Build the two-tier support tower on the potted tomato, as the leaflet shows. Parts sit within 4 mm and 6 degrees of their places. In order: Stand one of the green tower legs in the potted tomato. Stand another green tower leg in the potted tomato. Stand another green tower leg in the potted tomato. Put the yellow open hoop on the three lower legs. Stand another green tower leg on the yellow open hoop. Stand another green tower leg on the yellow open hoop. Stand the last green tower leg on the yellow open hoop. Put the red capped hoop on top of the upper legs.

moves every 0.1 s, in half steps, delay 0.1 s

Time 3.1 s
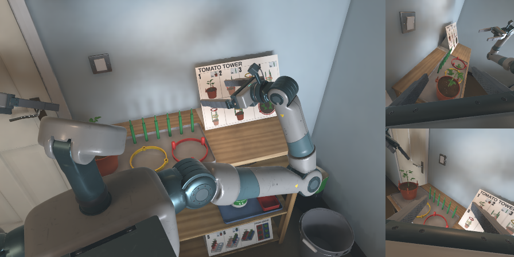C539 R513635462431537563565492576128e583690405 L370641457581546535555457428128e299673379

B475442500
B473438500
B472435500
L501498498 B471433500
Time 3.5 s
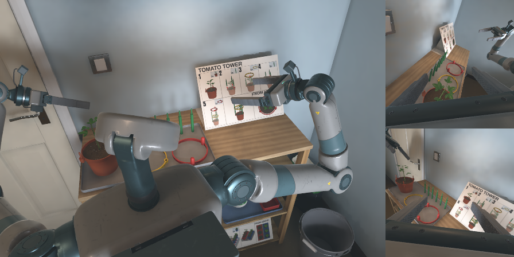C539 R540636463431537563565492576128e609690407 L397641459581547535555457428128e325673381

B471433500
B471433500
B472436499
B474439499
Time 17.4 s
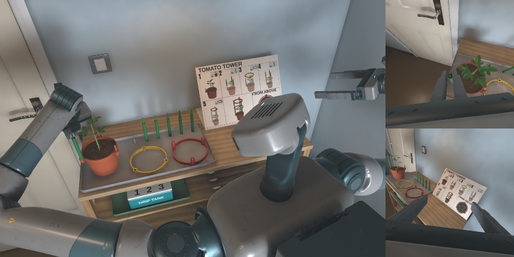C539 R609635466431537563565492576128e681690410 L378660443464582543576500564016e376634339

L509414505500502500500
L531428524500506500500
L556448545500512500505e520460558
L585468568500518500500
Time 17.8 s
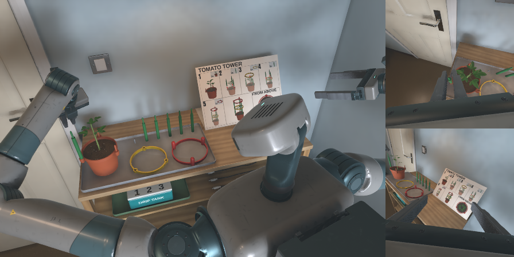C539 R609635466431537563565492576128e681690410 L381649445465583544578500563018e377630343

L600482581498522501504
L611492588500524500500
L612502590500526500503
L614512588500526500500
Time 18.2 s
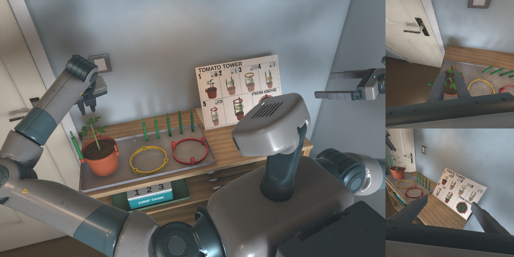C539 R609636467431537563565492576128e681690410 L399646460471583548585500552028e383625359

L611522588500526500500
L610532587500524500500
L608544585500524497500
L602558580500522497500e538520574
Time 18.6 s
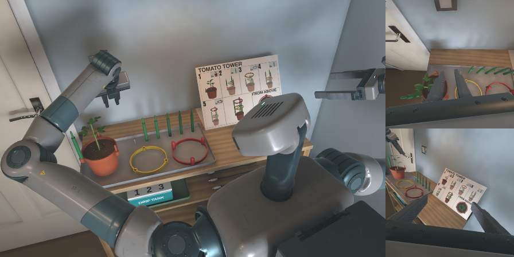C539 R609636466431537563565492576128e681690410 L415650473477583550591501541028e388625370

L594572573502522499503e535528567
L580592562500518500500e530546560
L565604550502516499500e521560549
L545610534e511560530
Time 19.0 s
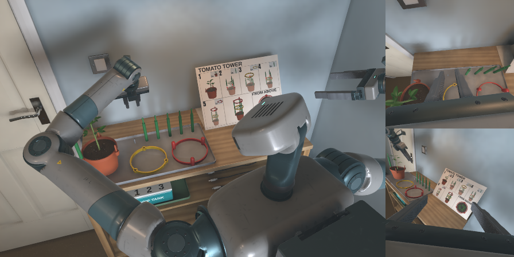C539 R609636466431537563565492576128e681690410 L430662485483584552595500530031e394629382

L528598519502508499500e504558518
L513566507e501538507
L506534501e500520503
Le500506500
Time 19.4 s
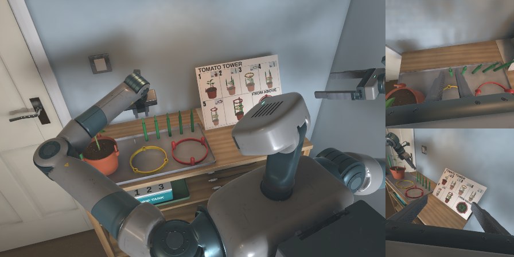C539 R609636466431537563565492576128e681690410 L435678489486584553596500526031e396638386

hold
hold
hold
L496518508
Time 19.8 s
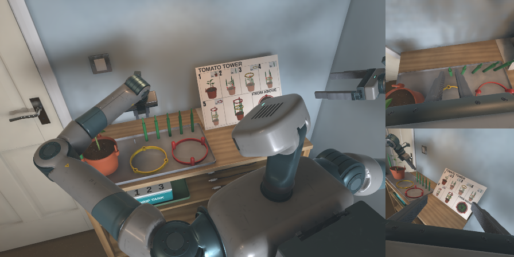C539 R609636466431537563565492576128e681690410 L435678489486583553597500526031e396639386

L493540521501498502500
L489558532
L489560537
L488550530
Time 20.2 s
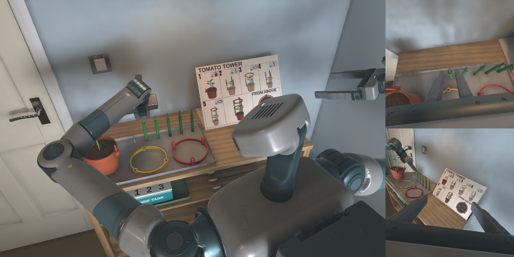C539 R609636466431537563565492576128e681690410 L434684493485583553596500527031e397641387

L492536522
L496522511
hold
hold
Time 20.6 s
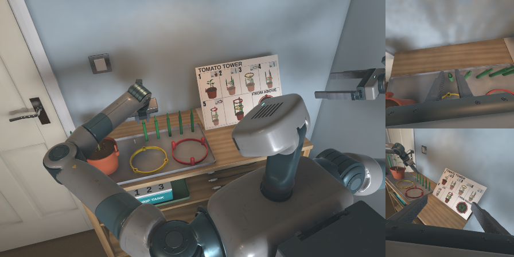C539 R609636466431537563565492576128e681690410 L433691497485583553596500527031e398646390

L499498498502500499469
hold
hold
hold
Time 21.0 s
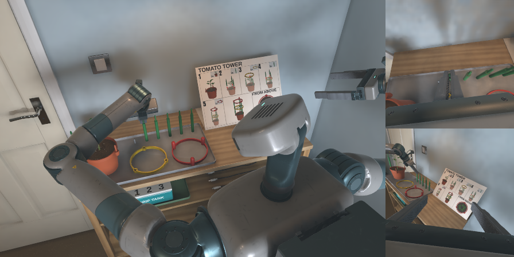C539 R609636466431537563565492576128e681690410 L433691497485583554596500527006e398646390

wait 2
L499470498
L498444494
L493420485500498500500
L488412469
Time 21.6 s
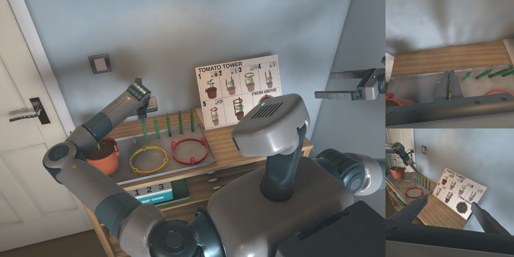C539 R609636467431537563565492576128e681690410 L433686497485583554596500527006e398643389

L475410446500494500500
L466408425500490500500
L456408410500488500500
L454412401499486498500
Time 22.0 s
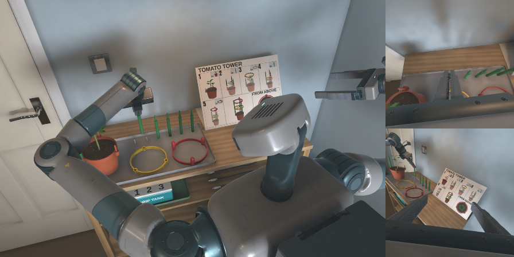C539 R609636467431537563565492576128e681690410 L430674491484583554596500530006e395637385

L452416398497486500500
L452420395497486500500
L451424393498484501500
L450428392500484500500e468462421
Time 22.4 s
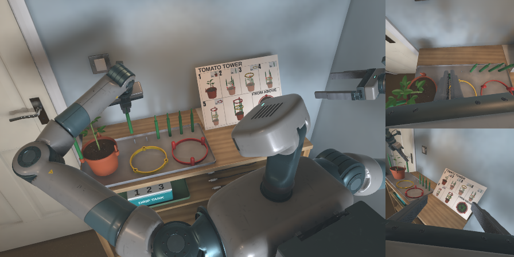C539 R609636466431537563565492576128e681690410 L422660475480583552593500537006e389630374

L450442392500484500500
L453458399499486498500
L463490422499490498500
L476514447
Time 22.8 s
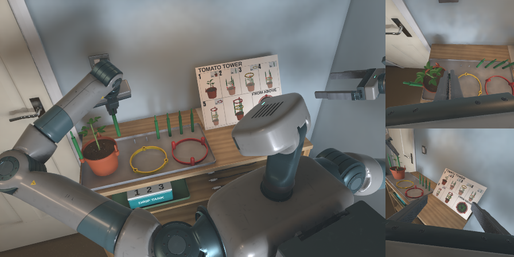C539 R609636466431537563565492576128e681690410 L415650458475583551590500544006e384625361

L486522473498496501500
hold
L498506494
hold
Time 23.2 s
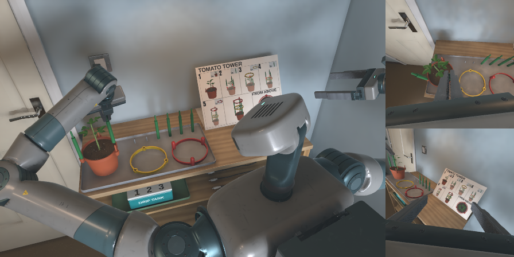C539 R609636466431537563565492576128e681690410 L411652452474583549588500547006e381627356

hold
hold
L500506497
L500514497500500497500
L502522496
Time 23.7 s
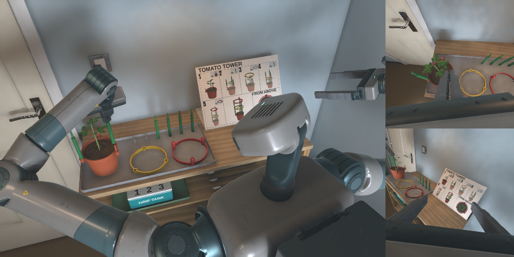C539 R609636466431537563565492576128e681690410 L411653452474583549588500547006e381628355

L500526497
L500532497
L500540497
L500542497
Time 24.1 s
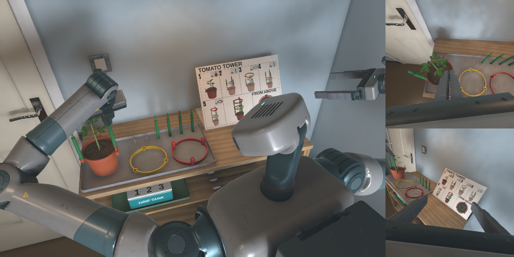C539 R609636466431537563565492576128e681690410 L411656452474583549588499547006e381629355

L500538497
L500526497
hold
hold
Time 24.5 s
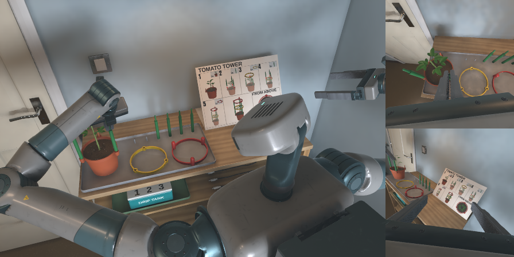C539 R609636466431537563565492576128e681690410 L411663452474583549588499547006e380633354

hold
L500500497500500500515
L500500497500500500510
hold
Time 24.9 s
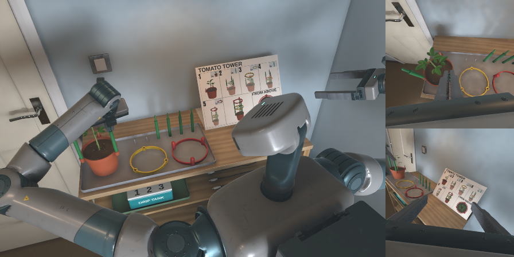C539 R609636466431537563565492576128e681690410 L412664452474583549588500547021e380633354

hold
L499482496
L499452496
L499426498e508458504
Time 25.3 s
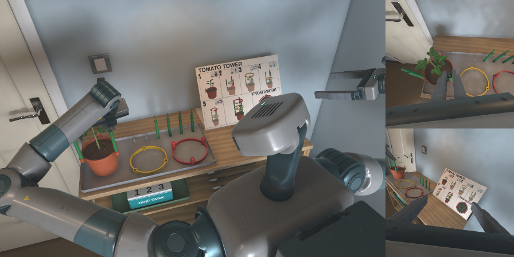C539 R609636466431537563565492576128e681690410 L412663452474583549588500547016e380633354

L503412500e512450508
L514426514500502500500e516458523
L535456534503506500500
L554494559503510500506
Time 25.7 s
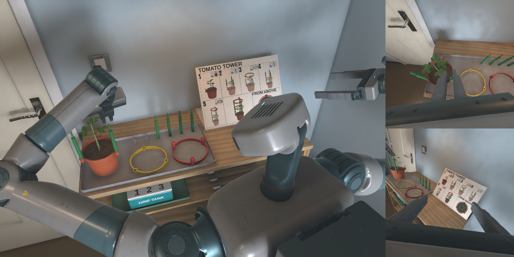C539 R609636466431537563565492576128e681690410 L412651452474583549588499547016e382626356

L573526580504512502500
L584546589504514502505
L589560593504514502500
L589564593504514502503
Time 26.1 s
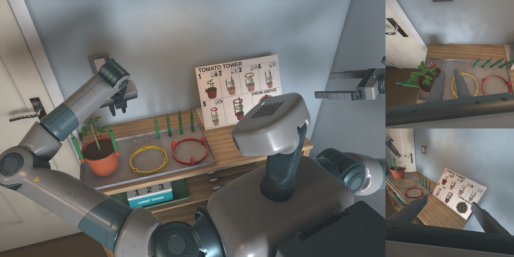C539 R609636467431537563565492576128e681690410 L424654465477582552591499541027e388627371

L587570590504514502500e546532586
L584572589506514501500e546534581
L581578586506514501500
L575578578504514499500
